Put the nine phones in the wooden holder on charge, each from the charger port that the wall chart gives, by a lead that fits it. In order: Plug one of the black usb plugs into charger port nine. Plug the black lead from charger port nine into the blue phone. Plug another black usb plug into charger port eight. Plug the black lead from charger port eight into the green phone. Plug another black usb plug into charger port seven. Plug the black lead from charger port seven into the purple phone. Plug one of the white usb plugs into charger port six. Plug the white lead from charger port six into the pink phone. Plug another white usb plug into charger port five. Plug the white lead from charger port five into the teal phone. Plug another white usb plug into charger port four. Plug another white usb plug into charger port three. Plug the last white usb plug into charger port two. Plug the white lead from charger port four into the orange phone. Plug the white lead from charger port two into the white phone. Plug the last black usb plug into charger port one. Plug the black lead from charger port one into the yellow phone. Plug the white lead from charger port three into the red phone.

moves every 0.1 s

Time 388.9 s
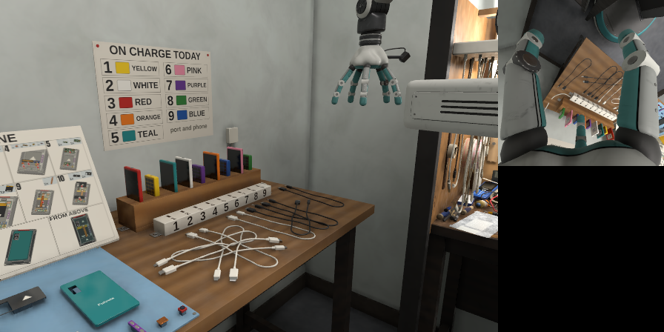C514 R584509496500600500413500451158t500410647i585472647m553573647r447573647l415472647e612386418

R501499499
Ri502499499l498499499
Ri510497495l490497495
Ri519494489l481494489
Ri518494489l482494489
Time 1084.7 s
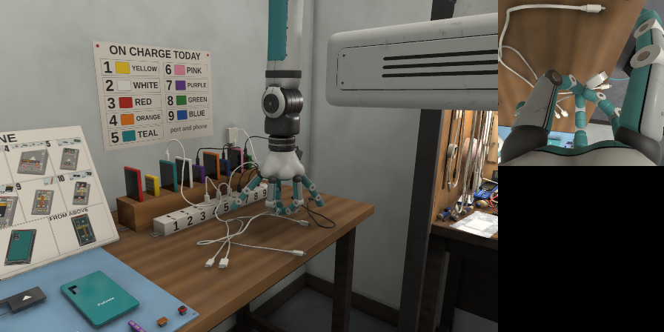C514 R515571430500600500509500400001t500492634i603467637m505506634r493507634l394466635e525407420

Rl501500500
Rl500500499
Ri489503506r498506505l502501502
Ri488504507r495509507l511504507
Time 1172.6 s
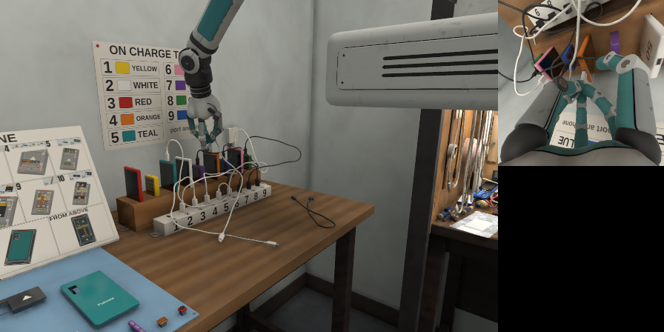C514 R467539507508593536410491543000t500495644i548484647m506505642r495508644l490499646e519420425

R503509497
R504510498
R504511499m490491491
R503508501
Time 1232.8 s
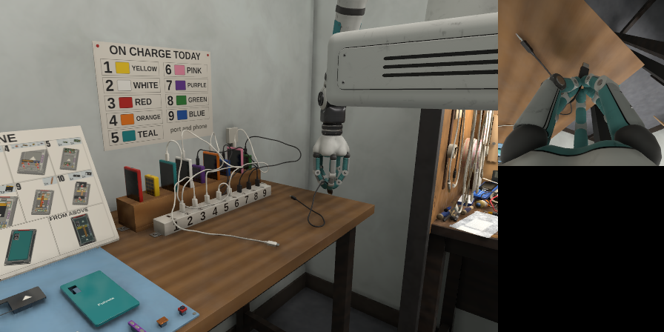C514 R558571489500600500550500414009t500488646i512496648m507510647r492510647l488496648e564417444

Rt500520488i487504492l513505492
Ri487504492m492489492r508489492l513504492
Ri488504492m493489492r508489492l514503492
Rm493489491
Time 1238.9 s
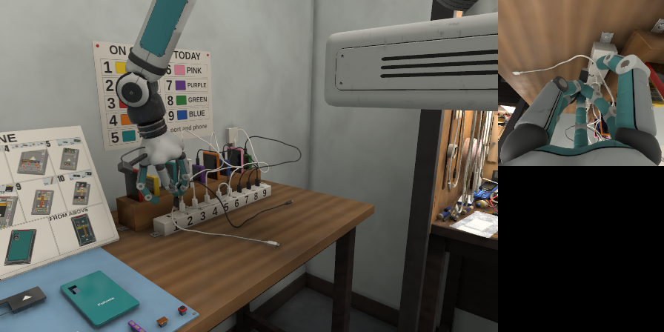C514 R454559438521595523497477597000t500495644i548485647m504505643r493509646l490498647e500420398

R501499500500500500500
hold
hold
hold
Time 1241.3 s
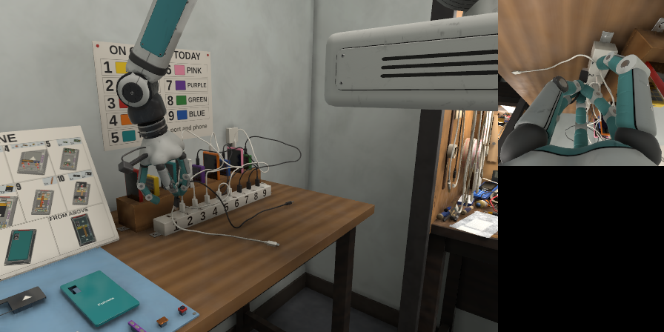C514 R454559439521595523497477597000t500495644i548485647m504505643r493509646l490498647e500420399

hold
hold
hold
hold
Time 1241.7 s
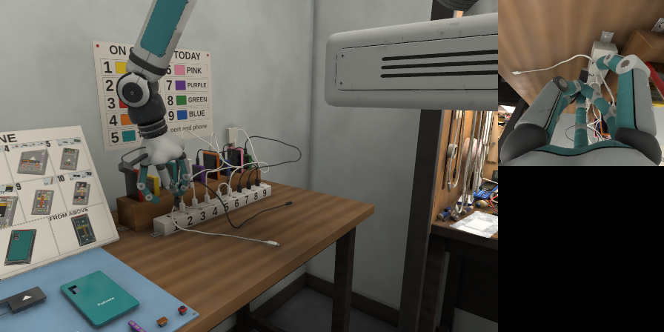C514 R454559439521595523497477597000t500495644i548485647m504505643r493509646l490498647e500420399

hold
R493499507499497498500
R485500514499495497500
R483502517499497498500
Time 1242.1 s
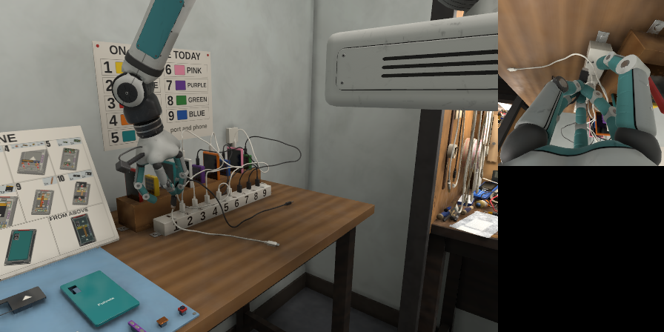C514 R451559441522595523493478597000t500495644i548485647m504505643r493509646l490498647e499423400

R486504516
R492507513
R497511509
R501512506
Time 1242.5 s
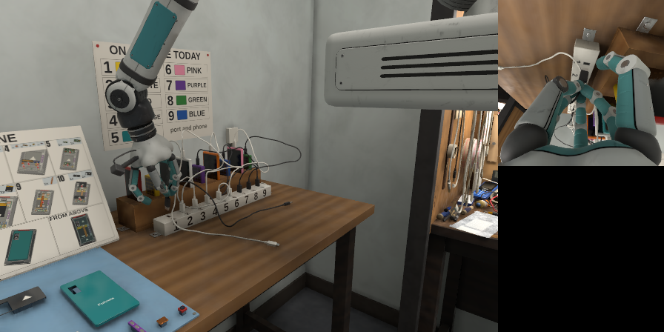C514 R446563447523595523492479597000t500495644i548485647m504505643r493509646l490498647e497430403

R503510503
R503505501
R502501501
hold
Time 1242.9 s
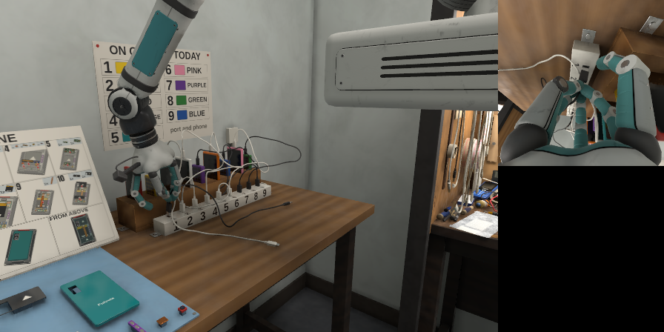C514 R447566448523595523492479597000t500495644i548485647m504505643r493509646l490498647e497433403

hold
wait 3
R501499500
R501500500
R501501500
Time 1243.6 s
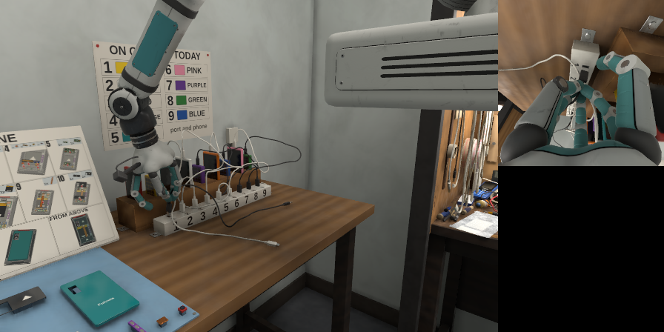C514 R447566448522595523492479597000t500495644i548485647m504505643r493509646l490498647e497433403

R501501500
R501501500
R501502500
R501502500
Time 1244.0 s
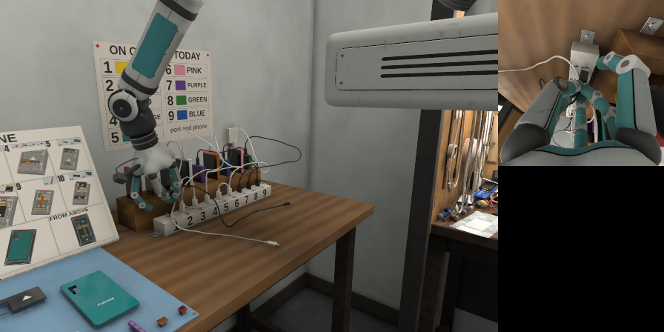C514 R446567448522595523492478597000t500495644i548485647m504505643r493509646l490498647e497434403

R501503500
R501503500
R500504500
R498505500
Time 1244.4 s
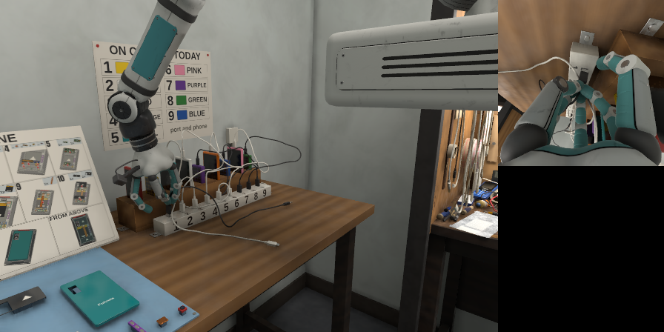C514 R446568448522595523492478597000t500495644i548485647m504506642r493509646l490499646e496435404

R498506501m493489491
R499507501
R502508500t500516489
R503507499t500515490
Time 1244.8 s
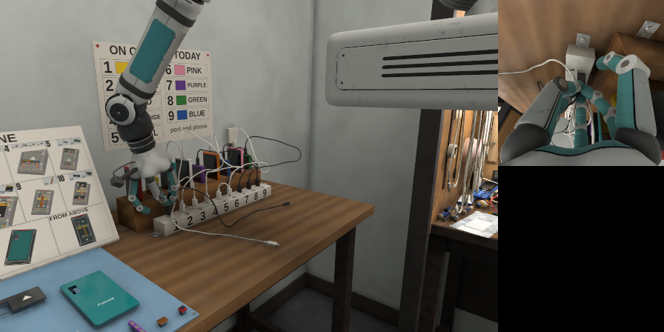C514 R445569449522595523492478597000t500495643i548485647m504506642r493510646l490499646e496437404

R503508499t500514491
R503509499t500518488l514502492
R503507500t500520486
R503507500
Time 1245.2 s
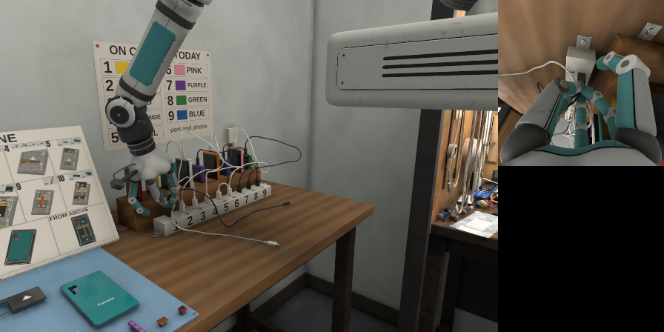C514 R445570448522595523492478597000t500496643i548485647m504507642r493511646l491499646e495438404

R503506500t500519486
R503502500r507488492l514503491
R503498501
R502496501
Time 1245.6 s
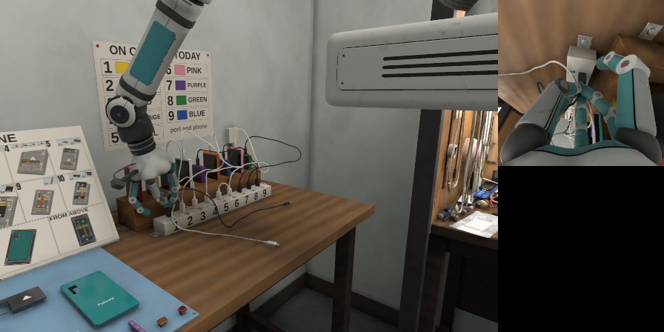C514 R445570448523595523492478597000t500497643i548485647m503507642r493511646l491500646e496437404

R502495500l514502491
hold
hold
hold
Rt500492499m505504501r495505500l495495501
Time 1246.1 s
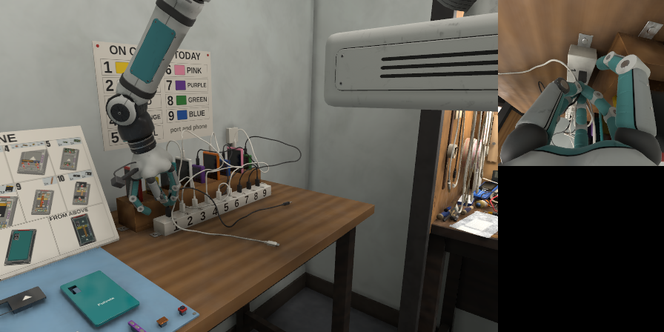C514 R445569448523595523492479597000t500497643i548485647m503507642r493511646l490500646e496436404

Rm505505501
Rt500491499m506506502l494496501
Rt500489501m506508503r496505501l494497500
Rt500486502m506508503l494498500
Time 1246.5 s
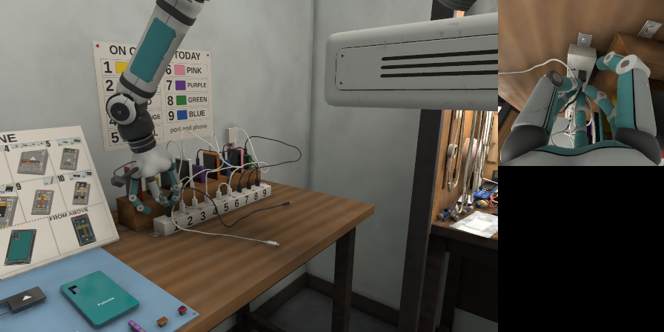C514 R445569448522595523492478597016t500487642i548485647m509512644r489516646l485495647e496436404

Rt500485503m505507503l494498500
Rt500483503
Rt500486503
hold
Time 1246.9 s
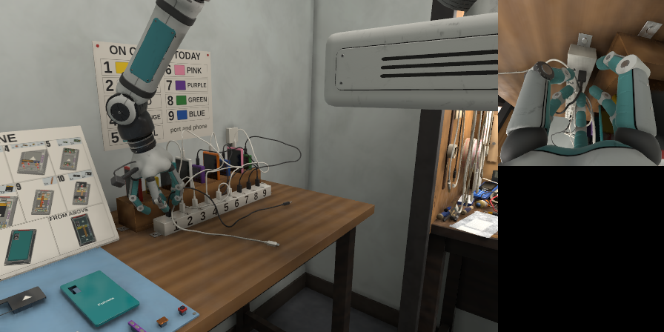C514 R445569448522595523492478597036t500468646i548485647m514519647r487518646l479494647e496436404

hold
R501491497
R501482493t500499500
R504473487
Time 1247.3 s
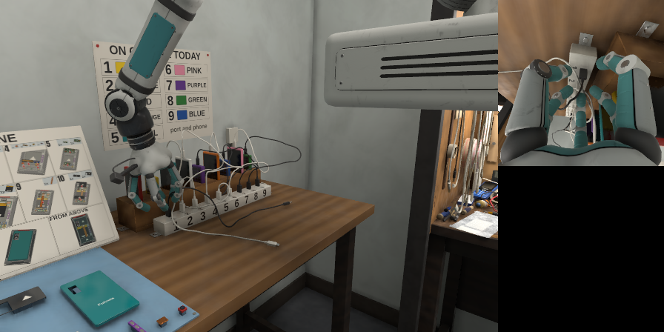C514 R445565447522595523492478597039t500464647i548485647m514519647r487518646l479493647e496433402

R509469481499500501500
R515469478495500504500
R521474477490500508500
R522481480490500509500
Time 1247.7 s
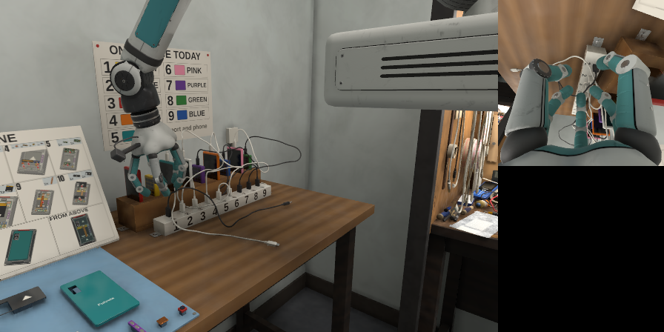C514 R450553438516597517493484599039t500463647i548485647m514519647r487518646l479493647e503416399

R519486484492500508500
R511492490
R505497497
hold
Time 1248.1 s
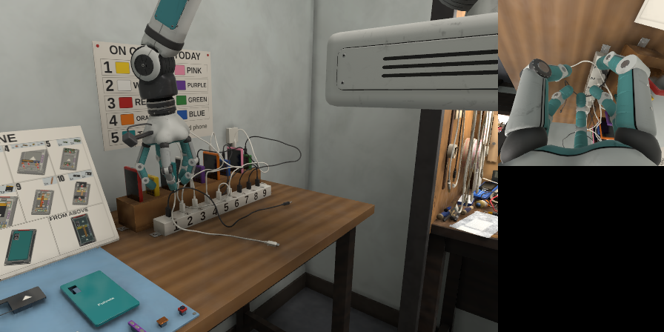C514 R455550433509599510493491599039t500463647i548485647m514519647r487518646l479493647e507409399

hold
hold
hold
hold
R521498492499500500500t500496496i553483491m497495486r502497486l439480501
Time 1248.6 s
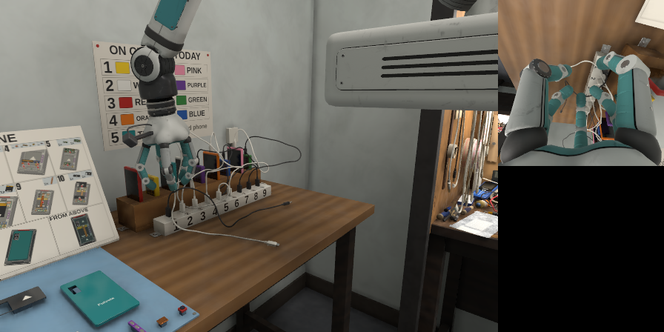C514 R455550433509599510494491599039t500463647i548485647m514519647r487518646l479493647e507409399

R541497485499499500500t500500492i565479482l408470482
R546495485498491499500t500504488m498497488
R540496488496481497500t500508489r500500496
R534499492494474495500t500510493
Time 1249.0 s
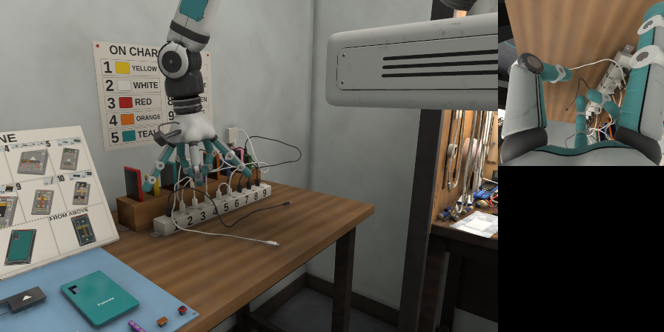C514 R471549427510599508480494598030t500466635i611464631m511514633r489515633l392465633e514400397

R532500495494470494500i502499498
R532500501493470494500t500505499
R532500505493471495500t500506500
R531502509492472496500t500506500
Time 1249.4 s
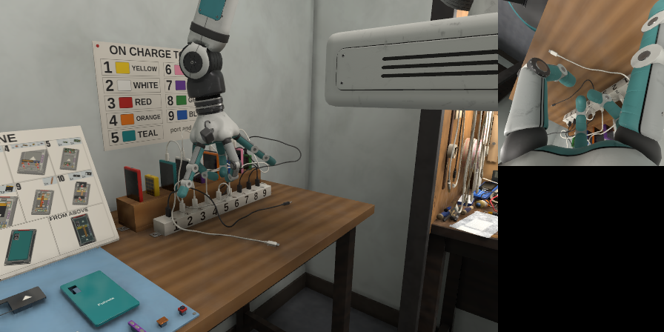C514 R485549426515599503440506580025t500475633i613463629m511515633r489515633l387464629e518398400

R530502512492472497500t500506500
R530502514492473498500t500501500
R530503515492474499500t500502498i499500501m498498498r502498498l501500501
R530503515492474499500t500501500i500500499m499500500r499500500l500500499
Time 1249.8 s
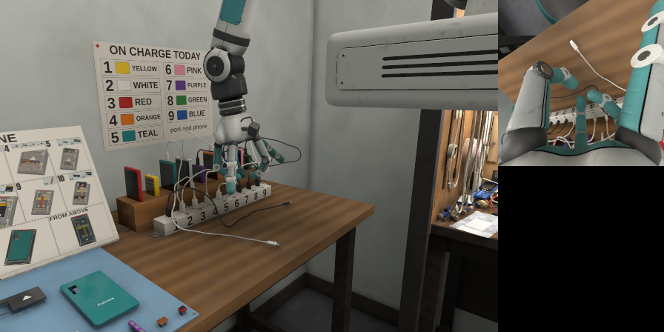C514 R497551432517598498414516549022t500479632i613463629m511514633r490514632l387464629e523397406

R529503515492474500500t500502499m499499499r501499499
R529503515492474501500t500503499i499501501m498498499r501498499l502500501
R529503515493475501500t500506497i497501503m497495497r503496497l504501503
R529503515493475501500t500501501i502499498m501501501r499501501l498499498
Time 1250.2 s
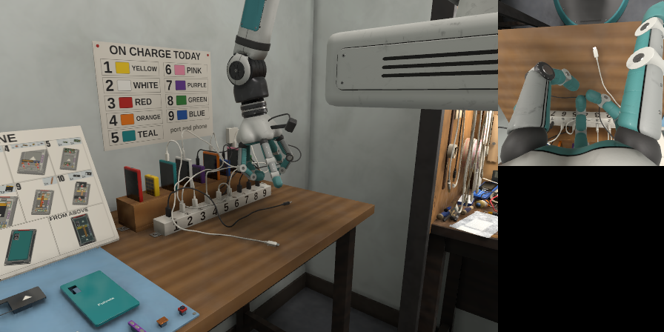C514 R509552438518598493402518511016t500483631i609465633m509512631r491512631l393465634e528398413

R529503514492475502500i504499496l494498495
R529503515492475503500i504499496l491497492
R529503516493475504500l494498494
R528504517494476504500i502499498l498500498
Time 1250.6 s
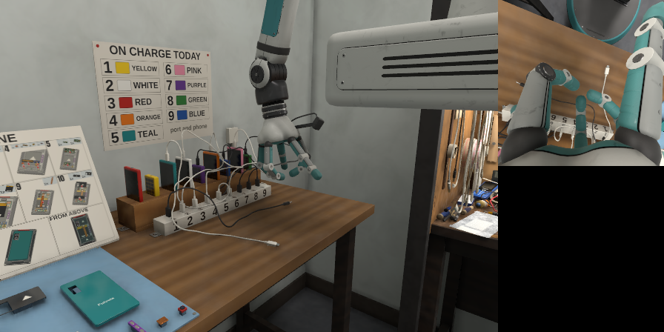C514 R521554444517598488405513473019t500482632i609465633m510514633r490514632l387463629e535399419

R527506518494476504500
R523509520494475505500
R520511521495474505500i504499496
R518512523496473506500
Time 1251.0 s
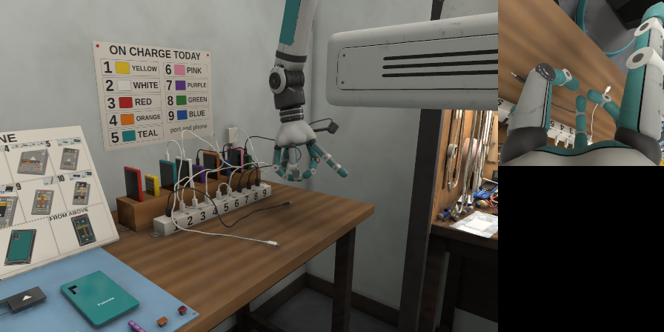C514 R531558453514598485421502439020t500482633i609465633m510514633r489514632l387464629e541402427

R516514525497474506500
R517518531498480505500i502499498
R518522535499487503500
R516525533499493501500
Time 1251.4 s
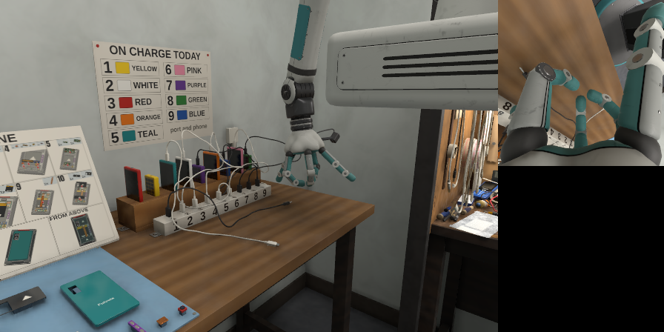C514 R539566466511598485442494419020t500482633i608465633m510514633r489514632l387464629e546411437

R512525526500497500500i504499496
R507516514
hold
hold
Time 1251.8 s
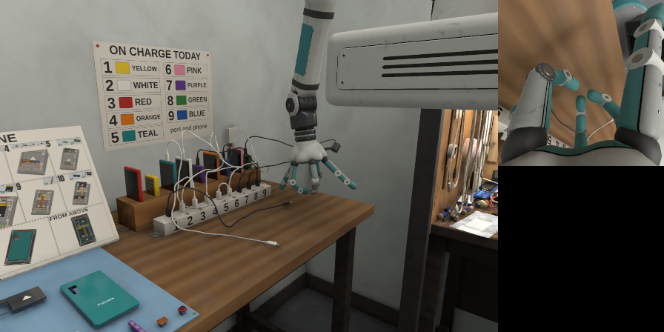C514 R542573473512598485444494417020t500482633i608465633m510514633r489514632l387464629e548419442

hold
R500500499i506498494
hold
Ri504499496
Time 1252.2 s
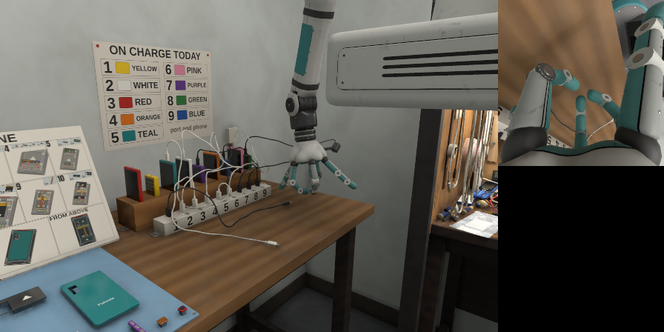C514 R542573473512598485444494417020t500482633i610464632m510514633r489514632l387464629e548419442

Ri504499496
hold
Ri504498496
hold
hold
R500499499i503499497
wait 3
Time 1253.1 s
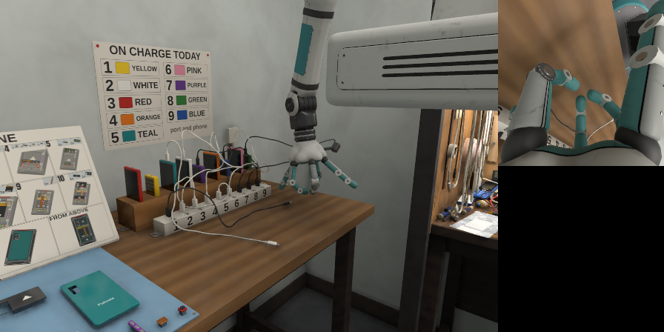C514 R542573473512598485444494417020t500482633i611464631m510514633r489514632l387464629e548418442

R500510499
R500520499
R500521499
R501516499
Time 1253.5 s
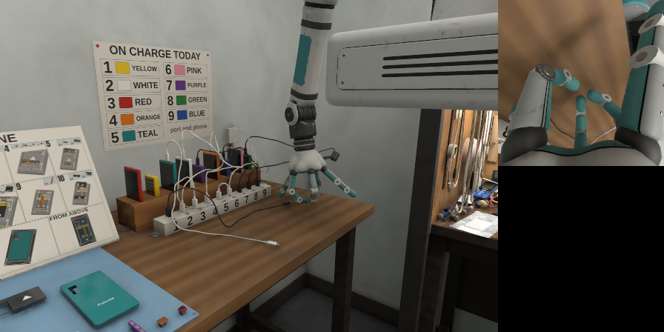C514 R541580472512598485444494417020t500482633i611464631m510514633r489514632l387464629e547424444

R501510499
R501506499
R504503495
R508501490
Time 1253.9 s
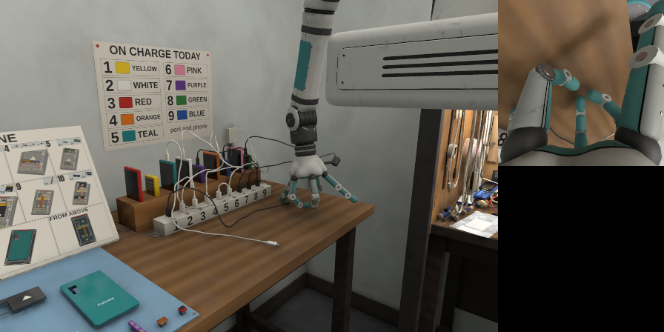C514 R542583472512598485444494417020t500482633i611464631m510514633r489514632l387464629e547427445

R511499487
R511499487
R510499487
R510499488
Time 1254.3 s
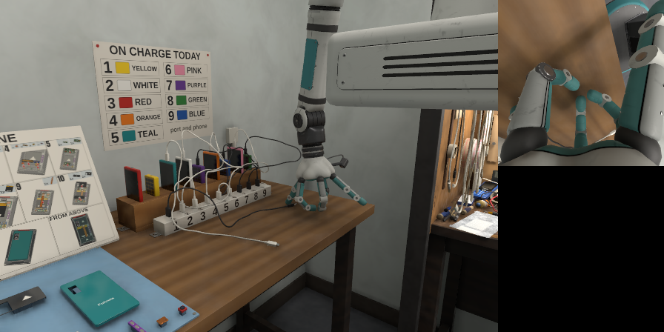C514 R547583466512598485444494417020t500482633i611464631m510514633r489514632l387464629e549425445

R509499486
R508499484
R507499483
R507499483
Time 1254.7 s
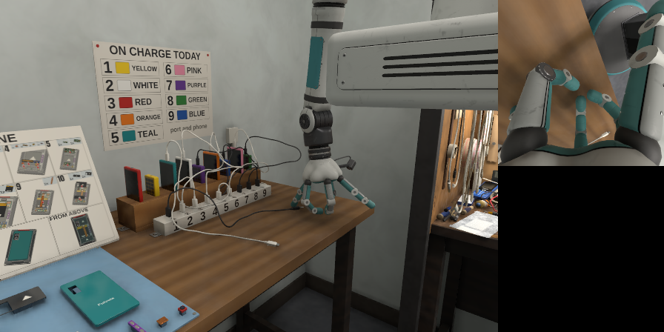C514 R550583459512598485444494417020t500482633i611464631m510514633r489514632l387464629e550423445

R507499483
R507499484
R504497489
R502495496
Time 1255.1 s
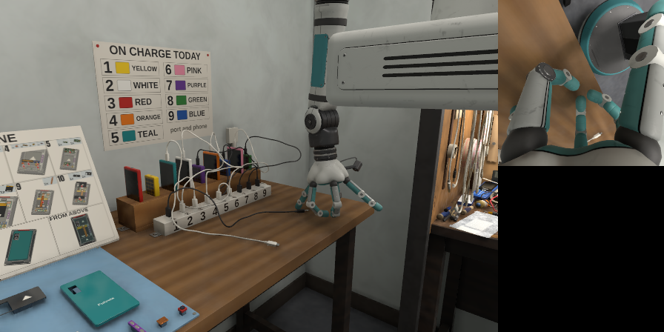C514 R552582454512598486444494417020t500482633i611464631m510514633r489514632l387464629e551421444

R501489499
R501483499
R500474500
R500470499
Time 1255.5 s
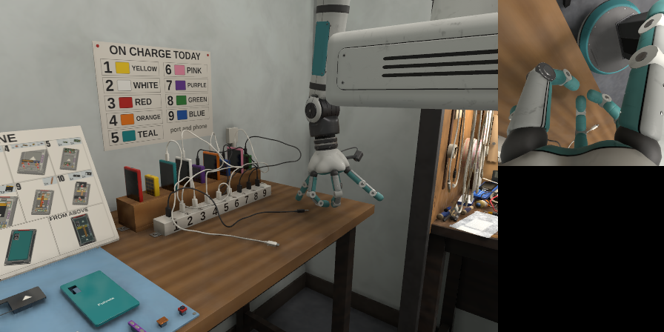C514 R552574454512598486444494417020t500482633i611464631m510514633r489514632l387464629e551415441

R500479499
hold
hold
hold
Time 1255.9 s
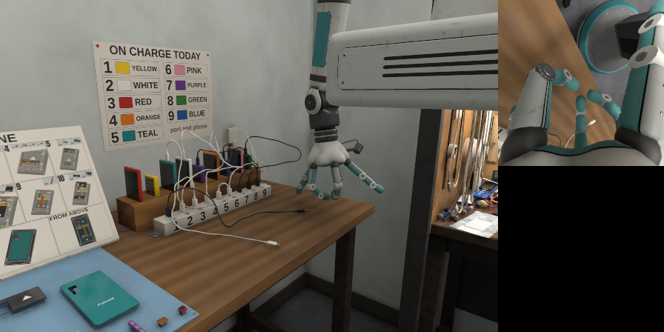C514 R552571454512598485444494417020t500482633i611464631m510514633r489514632l387464629e552410438

hold
hold
hold
R494484506502493503500
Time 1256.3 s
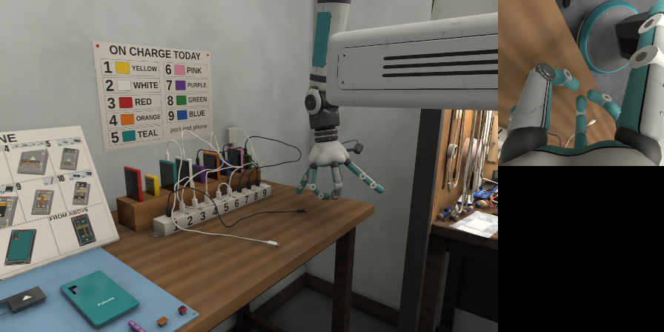C514 R552570454512598485445494417020t500482633i611464631m510514633r489514632l387464629e552410438

R485471514504485506500
R474474522505480507500
R466486528505478507500
R462496533504478506500
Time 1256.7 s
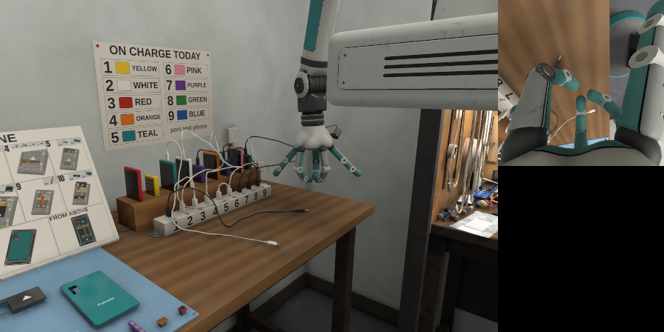C514 R539561465505600495473497404020t500482633i611464631m510514633r489514632l387464629e550404433

R464503532504480506500
R474512523503485505500
R485517514503492503500
R493513506
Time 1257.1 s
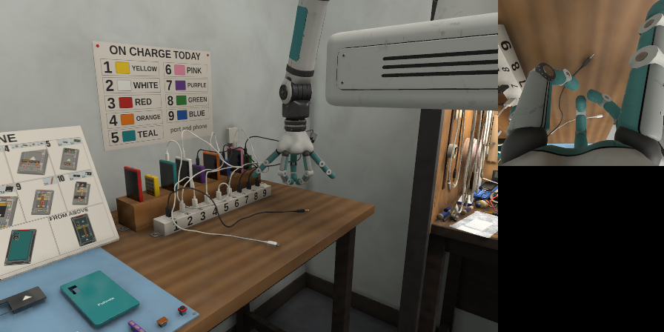C514 R529567475500600500491500400020t500482633i611464631m510514633r489514632l387464629e545410436

hold
hold
hold
hold
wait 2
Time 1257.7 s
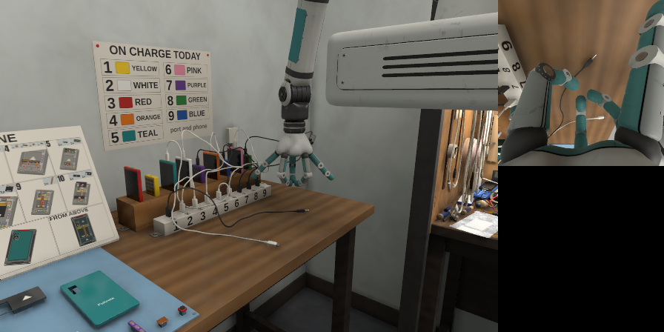C514 R529567475500600500491500400020t500482633i611464631m510514633r489514632l387464629e545411436

R501510498
R500521496
R500526496500501500500
R500525497
